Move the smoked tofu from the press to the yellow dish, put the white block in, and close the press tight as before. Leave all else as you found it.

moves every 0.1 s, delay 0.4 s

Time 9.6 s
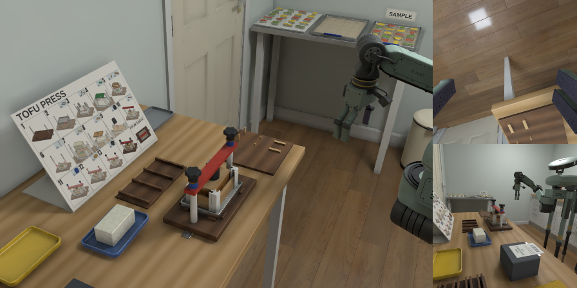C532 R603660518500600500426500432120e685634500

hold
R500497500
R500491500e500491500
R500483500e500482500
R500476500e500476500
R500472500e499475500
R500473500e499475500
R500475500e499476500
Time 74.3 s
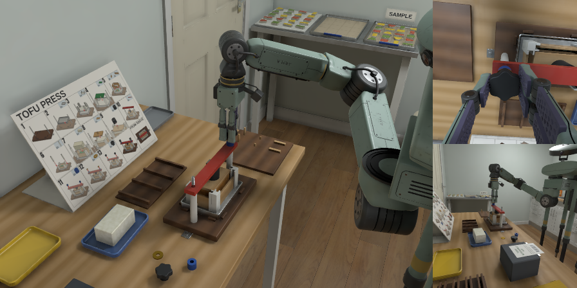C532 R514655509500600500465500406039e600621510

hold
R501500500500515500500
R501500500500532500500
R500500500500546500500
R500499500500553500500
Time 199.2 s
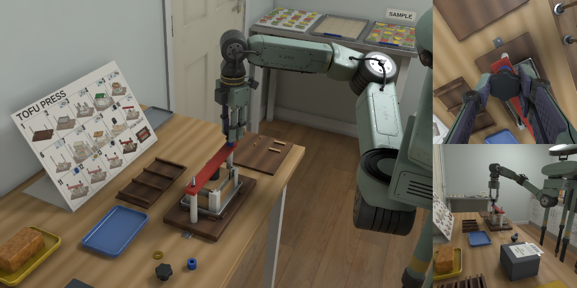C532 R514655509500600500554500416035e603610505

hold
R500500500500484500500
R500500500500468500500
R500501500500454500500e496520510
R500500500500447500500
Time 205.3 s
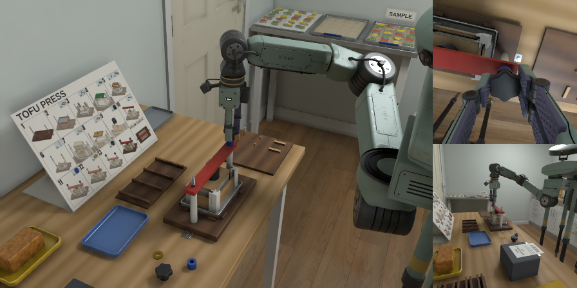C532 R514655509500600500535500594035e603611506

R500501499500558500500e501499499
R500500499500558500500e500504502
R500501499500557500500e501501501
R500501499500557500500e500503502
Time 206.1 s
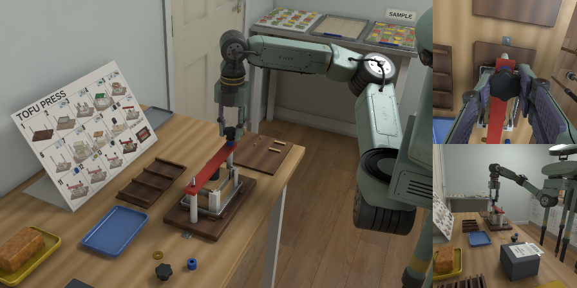C532 R514655509500600500591500459035e603611506

hold
hold
hold
hold
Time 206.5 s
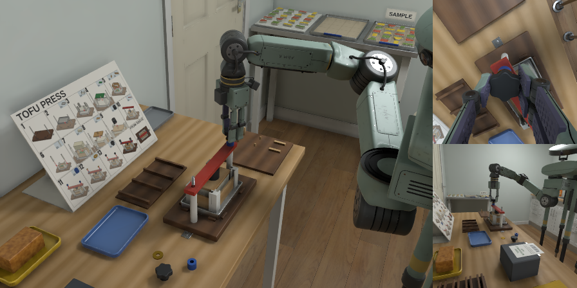C532 R514655509500600500551500414035e603609505

R500500500500484500500
R500500500500468500500
R500501500500455500500
R500501500500447500500
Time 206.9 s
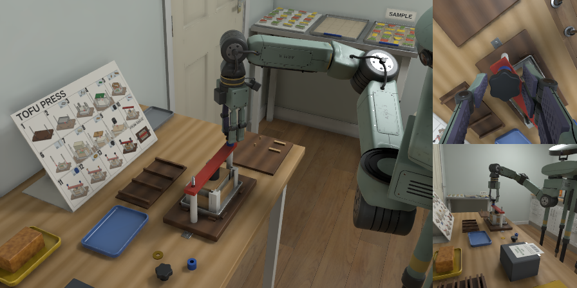C532 R514655509500600500548500412047e603609504

R500500500500443500500
R500500500500444500500
R499500500500442500500e497512505
R499500500500444500500e498505502
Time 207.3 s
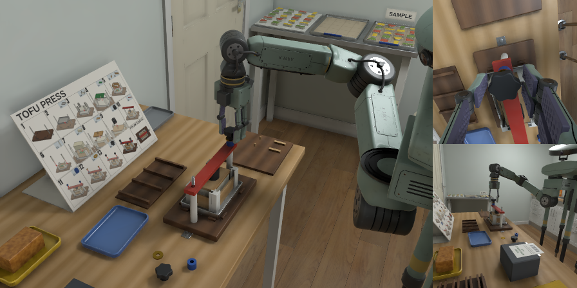C532 R514655509500600500583500444047e603612506

R500500500500442500500e498505502
R501500500500443500500e501500500
R500500500500444500500
R500500499500443500500e501498499
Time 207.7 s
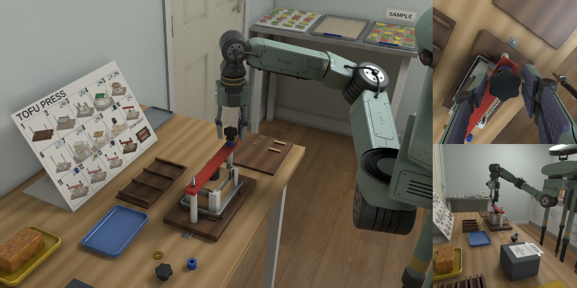C532 R514655509500600500598500521047e601619509

R500501499500444500500e500500500
R500500500500443500500e502495498
R500500500500443500500
R500500501500443500500e499500500
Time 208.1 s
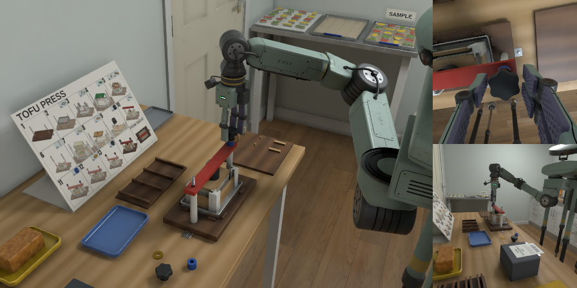C532 R514655509500600500552500586047e601620510

R500500500500444500500e500500500
R500499500500443500500e501495498
R500500500500444500500e501498499
R500500500500443500500e499502501
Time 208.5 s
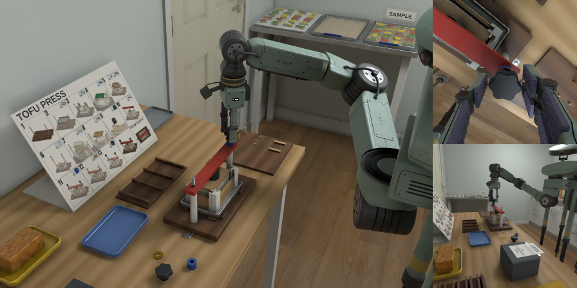C532 R514655509500600500474500596047e601620510

R500500500500443500500e500500500
R500500500500442500500
R500500500500443500500e500498499
R500501500500442500500e500500500
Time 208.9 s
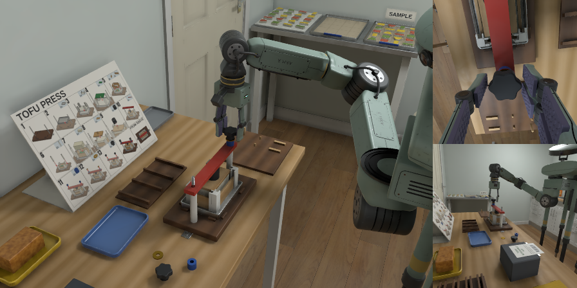C532 R514655509500600500412500548047e601620509

R500500500500443500500e501494498
R500500500500446500500e500500500
R500500500500459500500
R500500500500473500500
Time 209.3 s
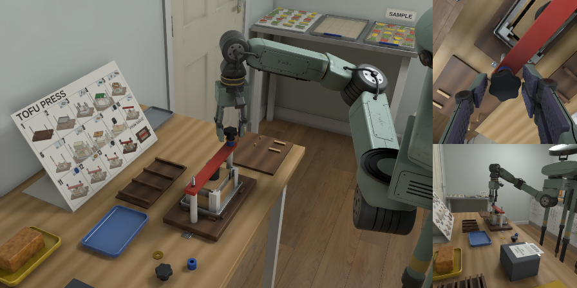C532 R514655509500600500402500479047e601621510

R500500500500487500500
hold
hold
R500500500500500500480
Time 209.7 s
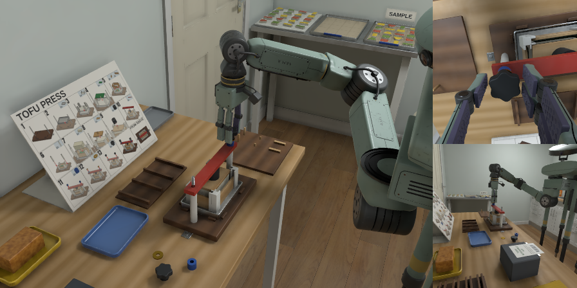C532 R514655509500600500445500416047e601621510

hold
hold
hold
hold
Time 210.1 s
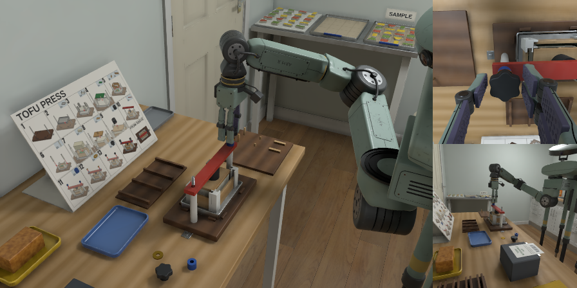C532 R514655509500600500452500412047e600622510

hold
hold
hold
R500500500500516500500
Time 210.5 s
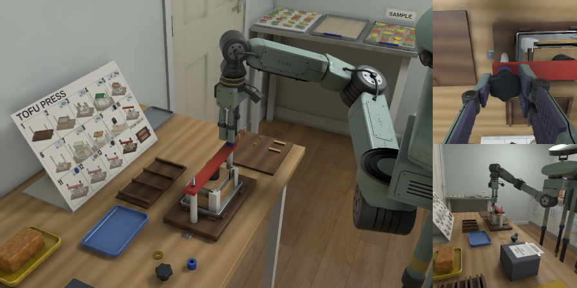C532 R514655509500600500452500412035e600622510

R500500500500532500500
R500500500500546500500
R500500500500552500500e505480492
R500500500500555500500
R500500500500557500500
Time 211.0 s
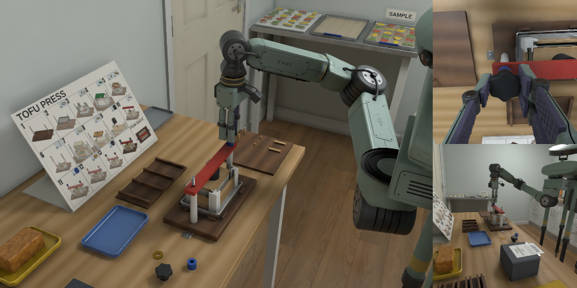C532 R514655509500600500446500416035e601621510

R500500500500557500500e501491496
R500500500500557500500
R500500500500558500500e500501500
R501500500500556500500e499503501
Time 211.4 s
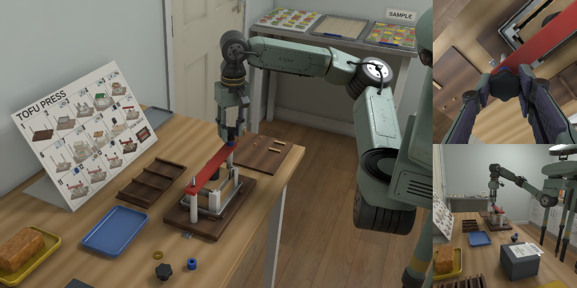C532 R514655509500600500404500472035e603614507

R501500500500558500500e499506503
R501500500500557500500e500499500
R501500500500557500500e500500500
R501500500500556500500e501499499
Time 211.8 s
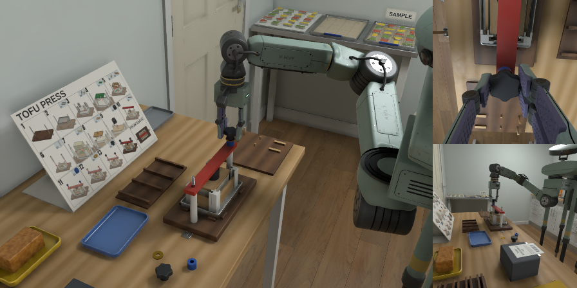C532 R514655509500600500413500549035e603611505

R501500500500557500500e500502501
R501500500500557500500e501498499
R501500500500558500500e501501500
R501500500500558500500e501499499
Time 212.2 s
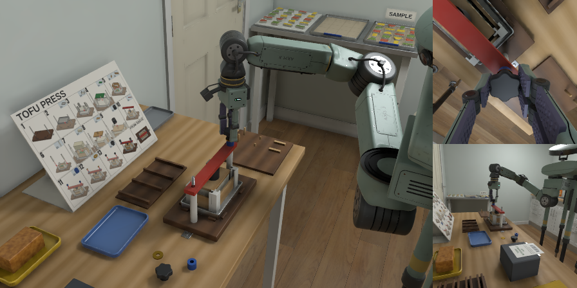C532 R514655509500600500476500597035e603611506

R501500499500557500500e501501501
R501500499500558500500e500503502
R501500499500556500500e501502501
R500500499500557500500e500501500
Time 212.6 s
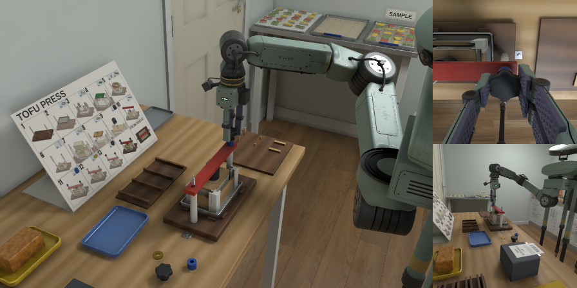C532 R514655509500600500546500589035e603611506

R500500499500557500500e501499499
R500500499500558500500e501501500
R500501499500557500500e501499500
R500501499500554500500
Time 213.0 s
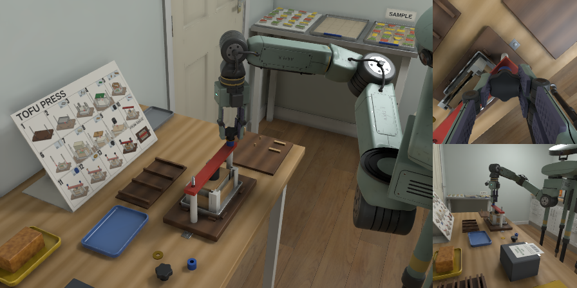C532 R514655510500600500598500518035e603612506

R500500499500543500500e501497498
R500500500500528500512e499507503
R500500500500513500500
R500500500500505500500
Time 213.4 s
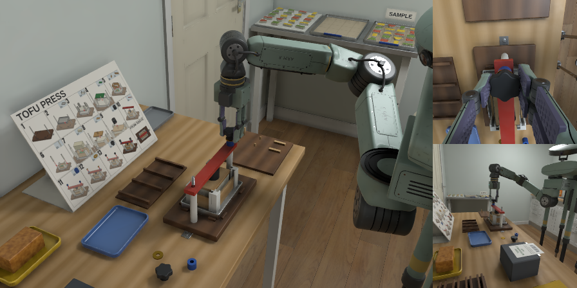C532 R514655509500600500581500442035e603611506

hold
hold
hold
R500500500500484500500
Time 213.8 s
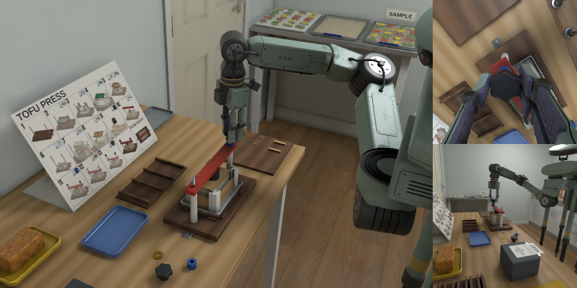C532 R514656509500600500548500413041e603612506

R500500500500468500500
R500501500500454500500
R500501500500447500500e495521509
R499500499500443500500
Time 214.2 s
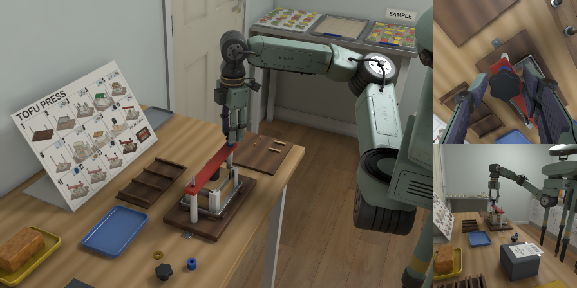C532 R514655509500600500549500413047e603612506

R499500500500443500500e498507503
R500500500500443500500
R501500500500443500500e500500500
R500501500500443500500e501500500
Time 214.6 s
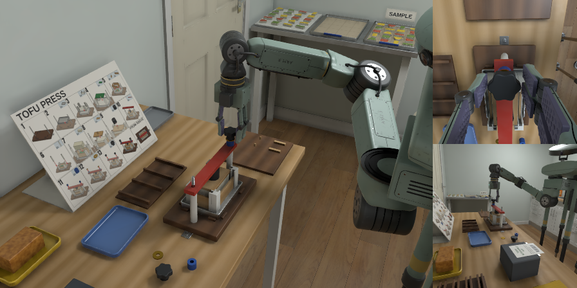C532 R514656509500600500592500462047e602618509

R500500500500444500500e502495498
R500500500500442500500e501498499
R500500500500443500500e500503501
R500500500500442500500e500500500
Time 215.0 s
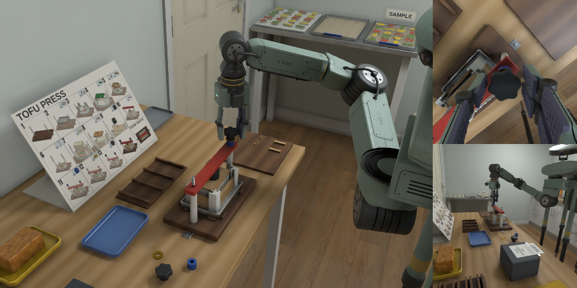C532 R514656509500600500591500540047e601621510

R500500500500443500500
R500499500500444500500e502498499
R500500500500444500500
R500500500500443500500e502495498
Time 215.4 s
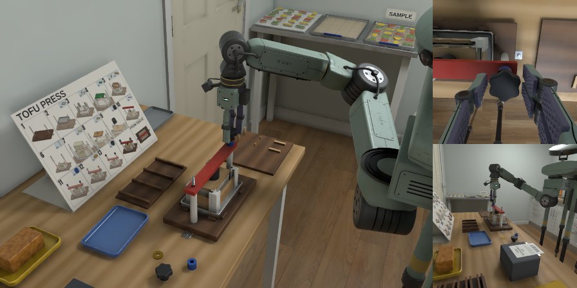C532 R514656509500600500532500595047e601620510

R500501500499443500500
R500499500500442500500e500497499
R500500500500444500500e500499500
R500500500500443500500e500500500
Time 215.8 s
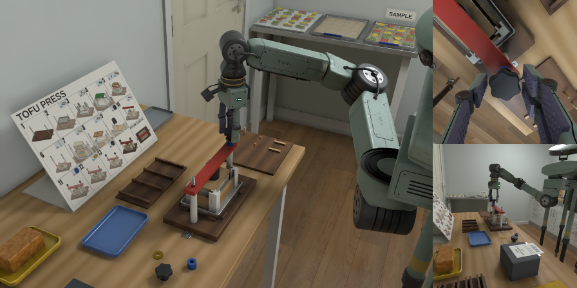C532 R514656509500600500455500589047e601620510

R500501500500444500500e500500500
R500500500500442500500e500500500
R500499500500442500500e500497499
R500500500500443500500e499503501
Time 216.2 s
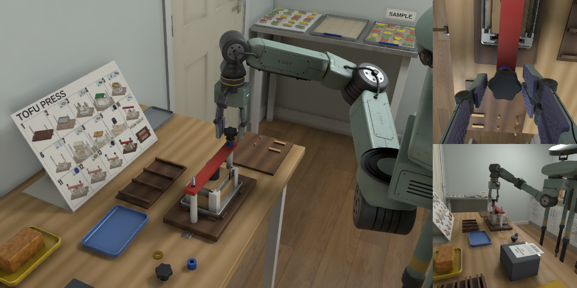C532 R514655509500600500404500529047e601620510

R500500500500446500500e501497499
R500500500500458500500e501495498
R500500500500473500500
R500500500500487500500
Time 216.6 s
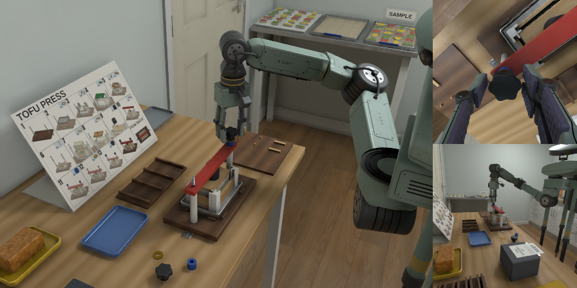C532 R514656509500600500414500450047e601620510

hold
R500500500
R500500500500500500477
hold
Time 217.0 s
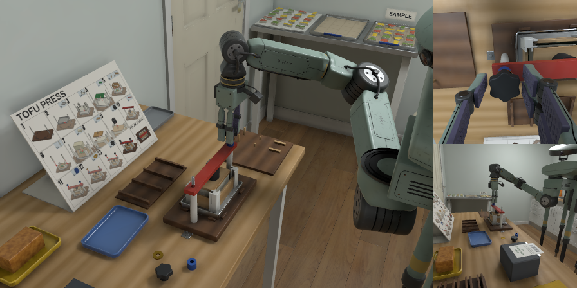C532 R514656509500600500452500413047e601620509

hold
hold
hold
hold
hold
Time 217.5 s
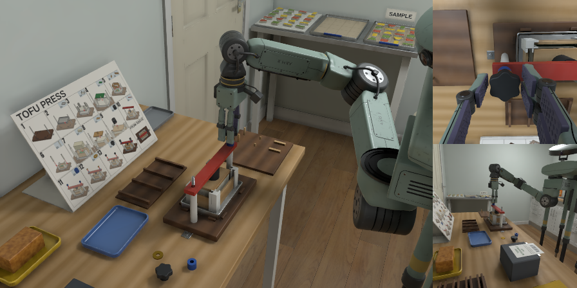C532 R514656509500600500453500412042e601620510

hold
R500500500500516500500
R500500500500532500500
R500500500500545500500
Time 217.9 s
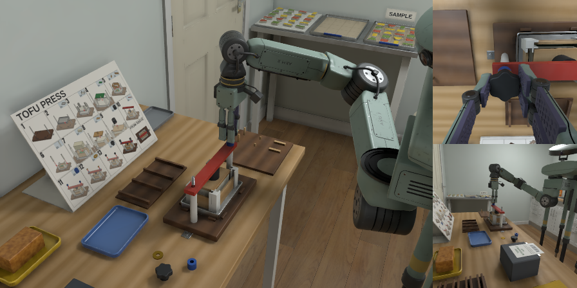C532 R514656509500600500453500412035e601620510

R500500500500552500500
R500500500500555500500
R500500500500555500500e502490495
R500500500500556500500e502493497
